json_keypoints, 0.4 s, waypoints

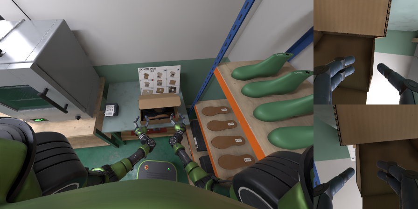R 529 -127 959, 97 24 -9, -24 97 0, 44, tips 0 -31 146, 12 30 146, -12 30 147. L 481 154 965, 99 7 -8, -7 100 0, 45, tips 0 32 145, 12 -30 146, -12 -30 146. Base. Camera 100 5 1817, 52 4 -85, 7 -100 0
{"right": {"points": [412.6, -155.9, 969.5, 536.3, -158.0, 958.9, 520.8, -95.8, 958.9], "thumb": [0.0, -31.3, 145.7], "index": [11.5, 29.8, 146.3], "middle": [-11.5, 30.0, 146.8]}, "left": {"points": [361.2, 145.8, 975.0, 478.4, 186.0, 965.0, 482.7, 121.4, 964.9], "thumb": [0.0, 31.8, 145.3], "index": [11.5, -30.0, 146.4], "middle": [-11.5, -30.2, 146.2]}, "base": [0.0, 0.0, 0.000]}

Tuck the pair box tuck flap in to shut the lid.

{"right": {"points": [400.0, -119.7, 1017.6, 525.3, -132.2, 995.4, 499.6, -49.4, 979.2], "thumb": [0.0, -43.2, 145.7], "index": [11.5, 42.6, 146.8], "middle": [-11.5, 41.9, 146.8]}, "left": {"points": [376.7, 182.4, 978.1, 490.4, 219.7, 952.2, 497.8, 172.3, 962.5], "thumb": [0.0, 22.2, 145.3], "index": [11.5, -22.4, 146.3], "middle": [-11.5, -23.3, 146.2]}, "base": [0.1, 0.0, 0.000]}
